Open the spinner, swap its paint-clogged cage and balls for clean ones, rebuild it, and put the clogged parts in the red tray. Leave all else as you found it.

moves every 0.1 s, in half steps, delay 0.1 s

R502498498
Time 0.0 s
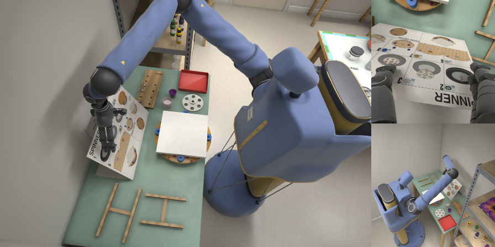C560 R433720366501600500504500400153t500408677i515590678m485590678e500614453

R502494498
R502484498e496492498
R504472498e496478498
R504460498e496466498
R502452498e498462496
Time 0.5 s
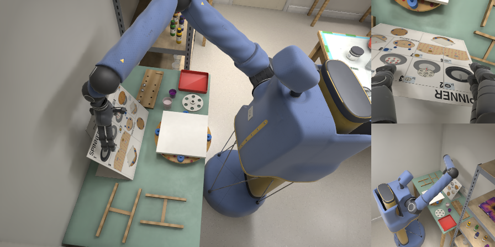C560 R433717366501600500504500400153t500408677i515590678m485590678e500612453

R502444498e500458496
R502446498e498460496
R502452498e496462496
R502456498e496462496
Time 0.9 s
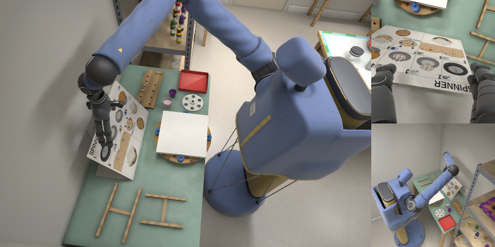C560 R433706366501600500504500400153t500408677i515590678m485590678e501602453

R504460498e496464496
R504460498e494466498
R502454498e496464498
R502456498e496462496
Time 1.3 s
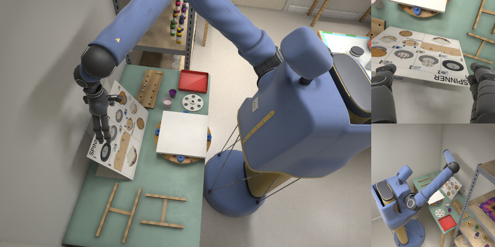C560 R433698366501600500504500400153t500408677i515590678m485590678e501594453

R502456498e496462496
R504458498e494464496
R502456498e496464498
R502456498e496464496
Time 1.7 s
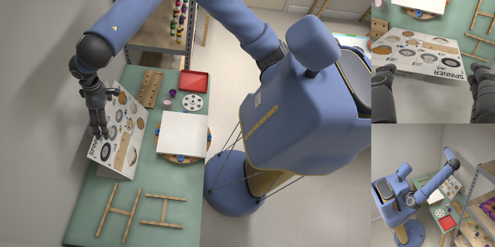C560 R433689366501600500504500400153t500408677i515590678m485590678e501585453

R502458498e496464496
R504458496e496464496
R504460496e494466498
R504466498e492468498
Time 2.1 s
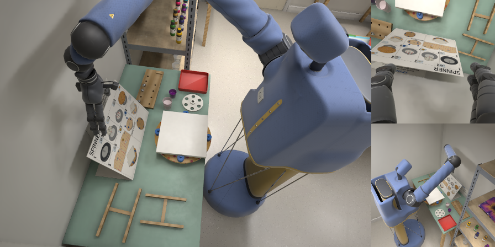C560 R433680366501600500504500400153t500408677i515590678m485590678e501576453

R502480498e492482498
R502492498
hold
hold
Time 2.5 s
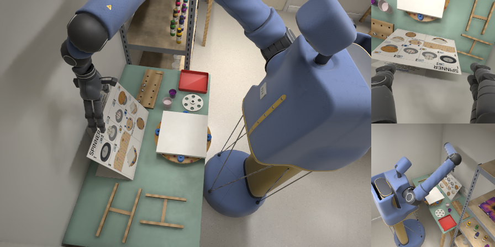C560 R433676366501600500504500400153t500408677i515590678m485590678e500571453

hold
hold
B499501499
B494505495
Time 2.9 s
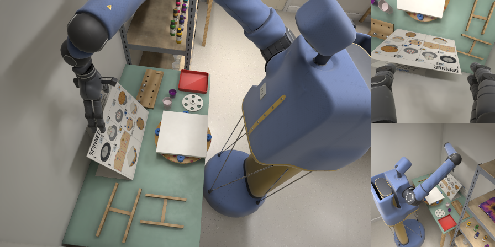C560 R433676366501600500504500400153t500408677i515590678m485590678e500571453

B485511488
B476518480
B468525473
B462531467
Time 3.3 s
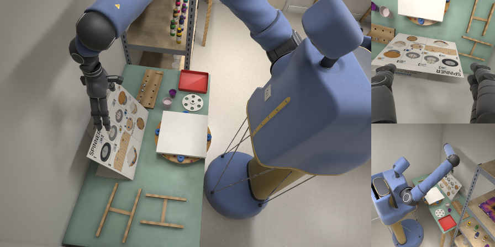C560 R440676369501600500499500400153t500408677i515590678m485590678e509571453

B456536462
B451539458
B448542455
B446544453
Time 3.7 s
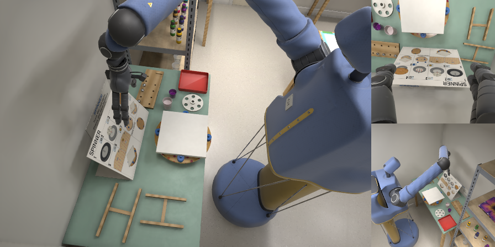C560 R459676376501600500488500401153t500408677i515590678m485590678e535571451

B446544453
B447542455
B450540457
B454537461
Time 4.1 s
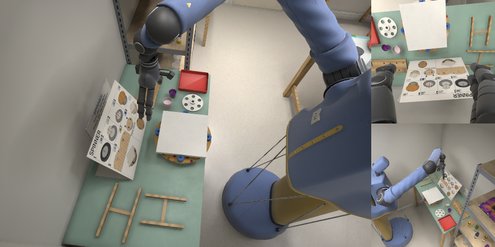C560 R482676381501600500475500403153t500408677i515590678m485590678e567571446

B460532466
B467526472
B474520478
B483514485
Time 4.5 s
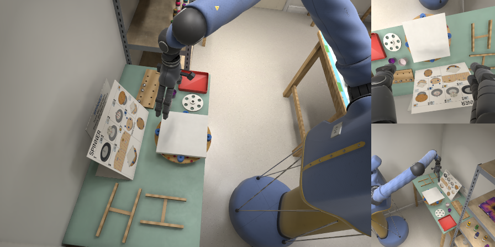C560 R498676383500600500466500406153t500408677i515590678m485590678e591571439

B492507493
hold
hold
hold
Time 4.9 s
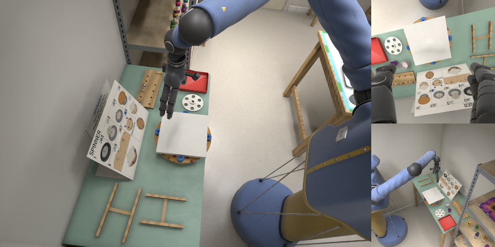C560 R501676383501600499464500407153t500408677i515590678m485590678e597571436

hold
hold
hold
hold
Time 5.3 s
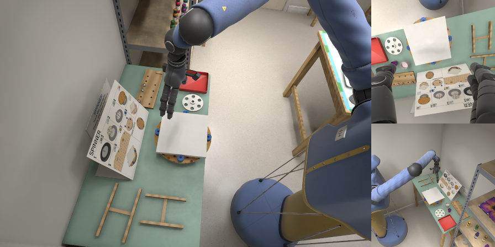C560 R502676383501600500464500407153t500408677i515590678m485590678e598571436

hold
R510508502502490504500t500506500i500494500m500494500
R519518507506478508500t500512500i500488500m500488500
R527528512509468511500
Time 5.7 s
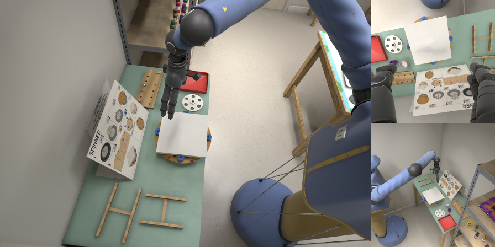C560 R502678384499600501469500405153t500411677i515587679m485587679e598571437

R533534514510462513500t500510499i500490499m500490499
R536540517511458515500t500507499i500489499m500489499
R535544519510454517500t500506500i500489500m500489500e531498543
R535544519510454517500t500506500i500488500m500488500
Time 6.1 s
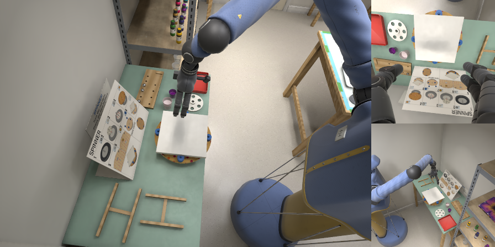C560 R509686388488599506496506400125t500424676i515572678m485572678e603570444

R536542517511456515500t500507500i500487500m500487500
R537542518511456515500t500508500i500488500m500488500
R534542517512456517500t500508500i500488500m500488500
R535542519512454517500t500508500i500488500m500488500e534512550
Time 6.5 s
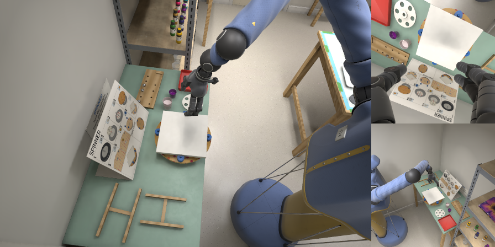C560 R515695392474596508528515405103t500432677i515558678m485558678e610570453

R538542520511456515500t500509500i500488500m500488500e534516550
R538542520509456516500t500509500i500488500m500488500e535524557
R536542521509456516500t500510500i500488500m500488500e532536567
R536544521511454515500t500510500i500488500m500488500e531564587
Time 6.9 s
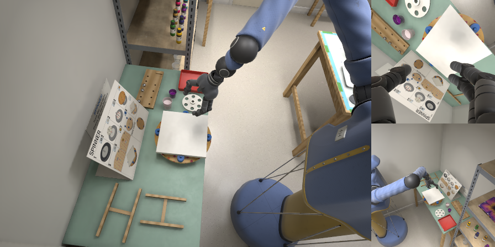C560 R522704397461592505554527420079t500443677i515544678m485544678e617572463

R536546521512454517500t500511500i500489500m500489500e534580594
R534544522512456517500t500512500i500495500m500495500e542574588
R536542521511456515500t500512500i500496500m500496500e549586592
R537542518511456515500t500512500e558602603
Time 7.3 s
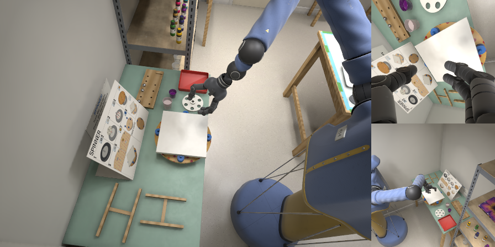C560 R529714402450587498573540445055t500456677i515533678m485533678e624585480

R536544521509456516500t500503499i500496499m500496499
R535546524510454517500t500512497i500489498m500489498e576606589
R534546522512454517500t500502500i500499500m500499500e586622593
R534544522512454517500t500511498i500494499m500494499e593620583
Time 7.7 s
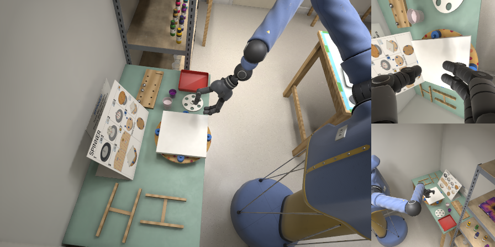C560 R536724407443581487581552474038t500467675i515527677m485527677e637604498

R535544524511454515500t500499501i500506501m500506501e598602570
R532542523509454516500t500499501e595584554
R533542520510454517500e597590548
R534544522510454517500e599600543
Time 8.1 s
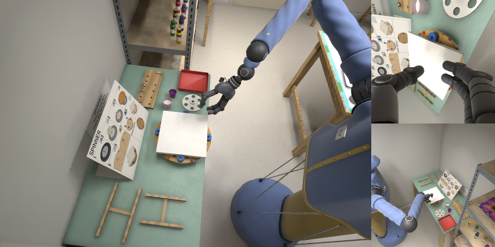C560 R543733411441576474578562505039t500468676i515530678m485530678e654624512

R533544524512454517500e593588535
R532542523511456515500e576562522
R530538517508458514500e565540517
R524532513508466512500
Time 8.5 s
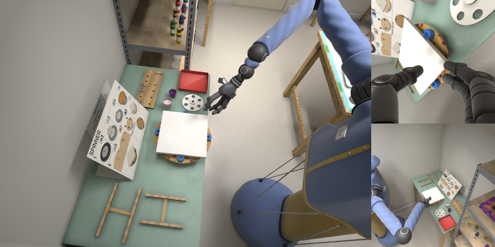C560 R549742416443572461564569534042t500467676i515531678m485531678e671640519

R517522512506474508500
R511512504502486505500
hold
hold
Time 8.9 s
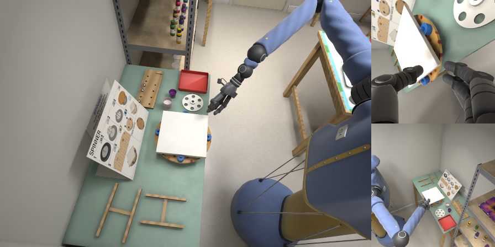C560 R553747418446570454554571545042t500467676i515531678m485531678e678645520

hold
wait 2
R502494495
hold
hold
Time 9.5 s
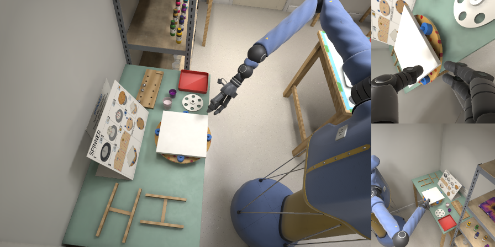C560 R553746418445570454554571545042t500467676i515531678m485531678e678645520

hold
R490512493502498499500
R481526487
R476534482
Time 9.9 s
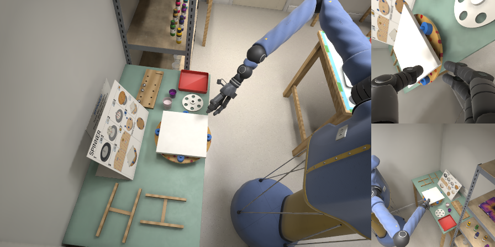C560 R551748417446571454554571546042t500467676i515531678m485531678e677645520

R480534480
R483526481
R483516481e469504494
R483506481
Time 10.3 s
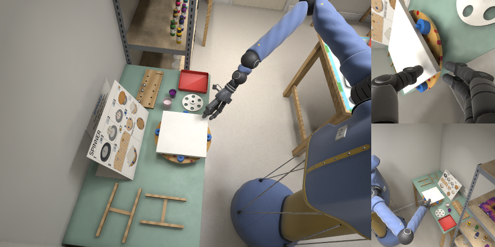C560 R547755414446571454554571546042t500467676i515531678m485531678e668648519

R485502482
R489500485t500503500i500498500m500498500
R493500490i500497500m500497500
R498500495t500505499
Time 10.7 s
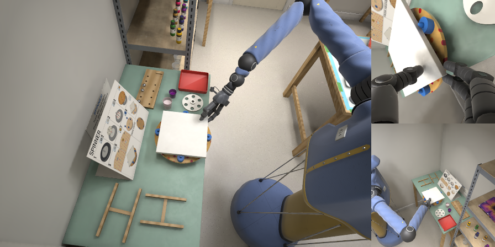C560 R544756411446571454554571546040t500469676i515531678m485531678e662647518

R498500496t500511497i500491498m500491498
R501500497t500501500i500499500m500499500
R502500499t500508498i500493499m500493499
Rt500508498i500493499m500493499
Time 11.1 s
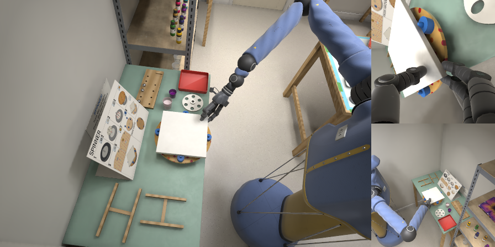C560 R543757411446571454554571546030t500475675i515527677m485526677e661648517

Rt500507498i500494499m500494499
Rt500511497i500492498m500492498
Rt500521492i500484495m500484495
Rt500529486i500477491m500477491
Rt500529486i500477491m500477491
Rt500530485i500476491m500476491
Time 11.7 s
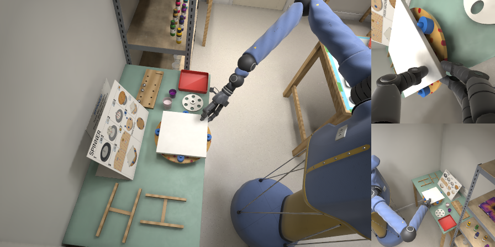C560 R543757411446571454554571546021t500479675i515522677m485522677e662648517

Rm500478492
Ri500478492
R504496498500500500500
R504486498494500507500
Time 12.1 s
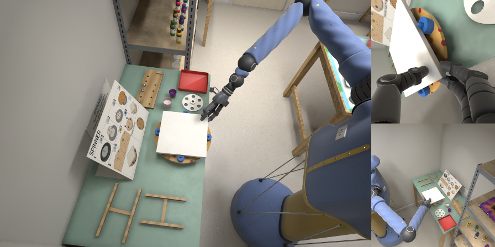C560 R543757411446570454553571545019t500479675i515521676m485521676e662648518

R504474500487500515500
R505472502483500521500
R504476500481500522500t500529486i500479492m500479492
R504478498479500523500
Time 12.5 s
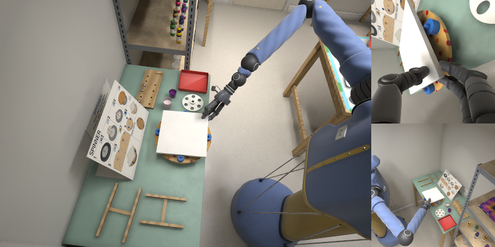C560 R544753411439561449546579539014t500481674i515518676m485518676e671653520

R502480499480500524500
R502480499480500524500t500530485i500482494e542536505
R502478499478500525500e529536500
R502478499478500525500t500531483m500484495
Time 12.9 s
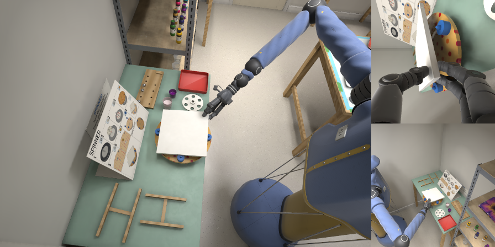C560 R544748411431543441533590528011t500481675i515514674m485514674e680660521

R503480497478500525500t500532482
R500478496479500527500
R500478496480500524500t500533481i500487497m500487497
R502468499486500517500
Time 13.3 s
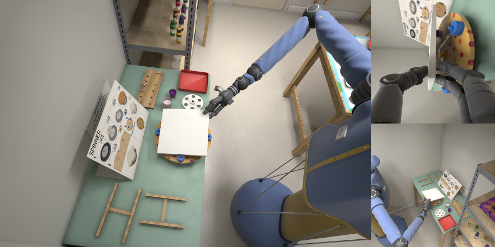C560 R544744411426522436517598514008t500481676i515511673m485511673e683668521

R504458498t500535480i500490498m500489498
R504448500e521484503
R504448500e521480503
R504454500e519482502
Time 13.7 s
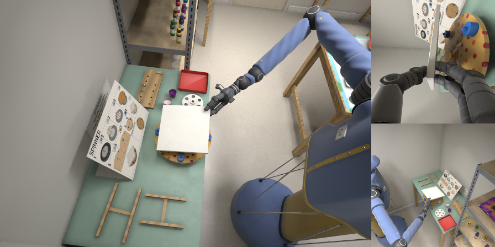C560 R544736411425513436510599508008t500481676i515511673m485511673e686668521

R504466498
R502480499
R499490498497500503500t500535478i500491499m500490498
R501496497
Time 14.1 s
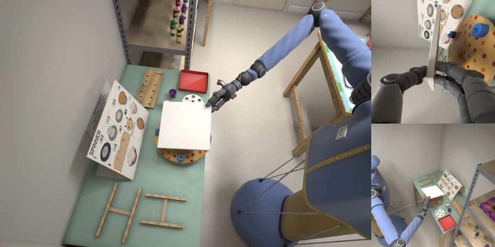C560 R545729412425513436510599509008t500481677i515511673m485511673e689665521

hold
hold
hold
R492498468t500536478i500491499m500491499
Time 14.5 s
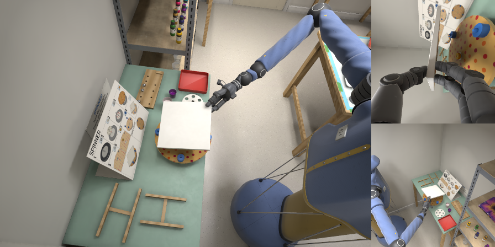C560 R545729412425512435509599508008t500481676i515511673m485511673e689665521

R483500438500502500500
R473502407501504497500e420516493
R470502391501504497500e402518487
R469502382502504499500e390524480
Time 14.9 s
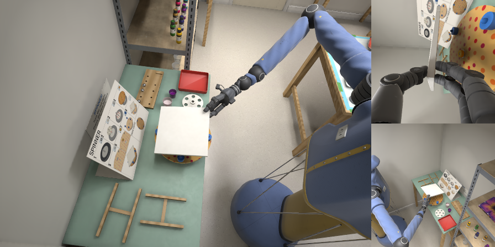C560 R541730401424514436511599508008t500481676i515512673m485511673e679667520

R470502382502504499500
R470502382503504497500
R470504382503504497500t500536477i500491499e382530459
R468502381501504497500
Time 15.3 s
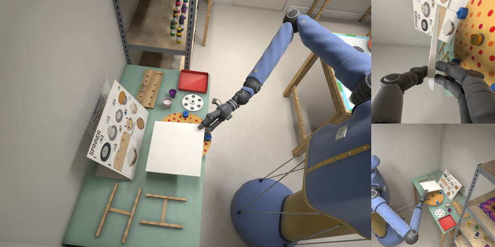C560 R534731377423518439514598510008t500482676i515512674m485512674e654673515

R468504381501504497500
R468504382502504499500e387532439
R471502383502504499500e384526430
R470502382504504498500e388526423
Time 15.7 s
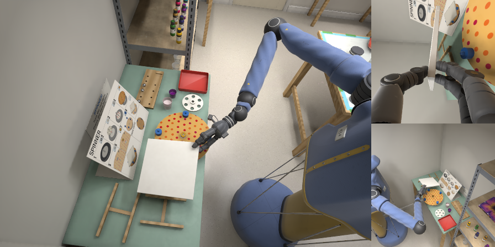C560 R527733353422521441517598512008t500482676i515513674m485512674e628679503

R469502382503504497500
R468502382501504497500
R470506386502504499500e407526411
R473514398502504499500t500536476e420524416
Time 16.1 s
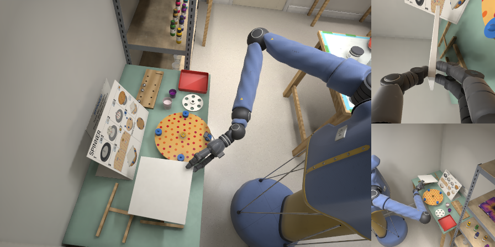C560 R520734329421525444521597514008t500483676i515513675m485513674e605684485

R478524418502504499500e441530428
R489538452e474540457
R499550483500500500500e498542481
R508554503503500497500e511532499
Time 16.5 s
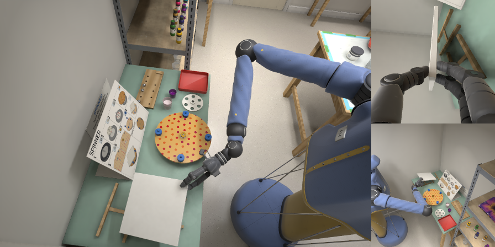C560 R515740312420527446523596515008t500483676i515514675m485514675e591689469

R512556508506500493500e508516503
R514554507508500490500e502498504
R513550505508500488500e499494503
R511544504508500488500t500533477i500485496m500485496e498494501
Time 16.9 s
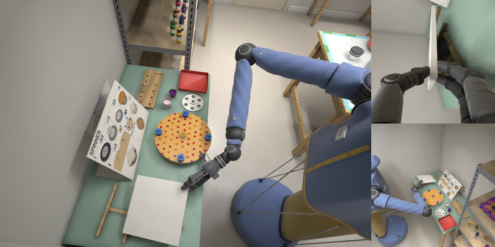C560 R517752313422534447528594519008t500485675i515515676m485515676e592693469

R510544502508500488500e497494497
R508540503508500490500i500483494m500483494e496496495
R505536502507500490500e496496495
R504532500507500490500t500530480i500480493m500480493e494494496
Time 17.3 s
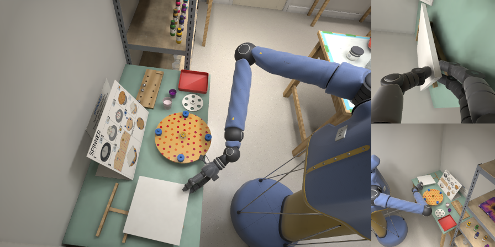C560 R519763315426545450537590525009t500487673i515518678m485518677e590692467

R504526498506500493500e493494494
R504522498504500494500e496498495
R502516499505500496500t500528482i500477491m500477491e497498497
R502510499e497498499
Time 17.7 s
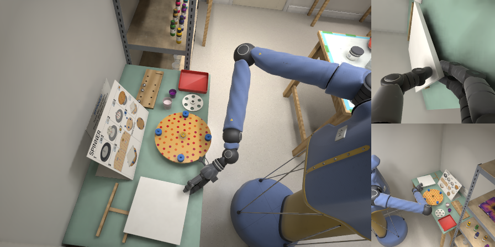C560 R520769315428549451541587527009t500488672i515519678m485519678e589691466

Re500500500
hold
hold
R498500496504500494500t500521488i500482493m500482493
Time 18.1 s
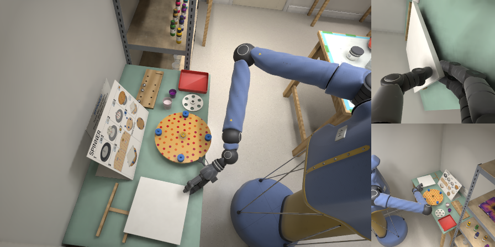C560 R520770315428551452542586528009t500488672i515519678m485519678e589691466

R495502494507500490500t500508496i500494498m500494498
R494502492510500484500t500499500i500501500m500501500
R497500493513500481500t500498500i500502500m500502500
R500500496514500478500t500497500i500503499m500503499
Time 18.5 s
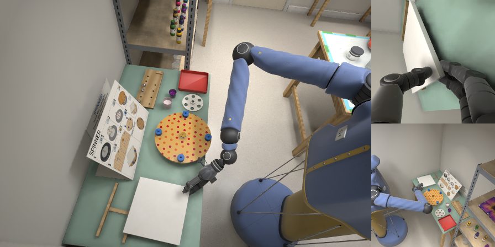C560 R519770314432557454547582532012t500487672i515521679m485521679e586687463

R502500499514500478500t500496500i500503499m500503499
R509498505512500483500t500484504i500509499m500509499
R516492510t500478506i500510499m500509499
R524482513t500477506i500509499m500509499
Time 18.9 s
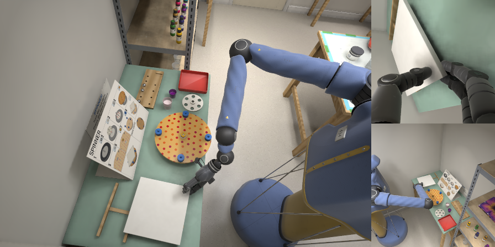C560 R520771315440569459557572538020t500483671i515525679m485525679e580679458

R526468514t500492502i500507499m500507499
R521452508502500499500t500501501i500501500m500501500
R511442504t500504500i500498500m500498500
R507440501t500503500i500496501e495448504
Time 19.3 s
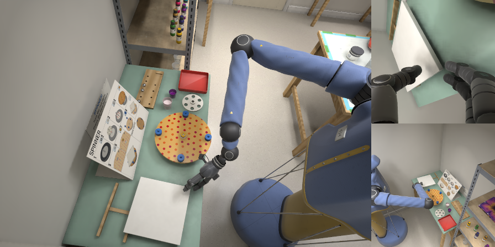C560 R525765318441570460558571539047t500465677i515534678m485534678e581674461

R504442500i500497500m500497500e497452503
R504462498e498470505
Re500490504
hold
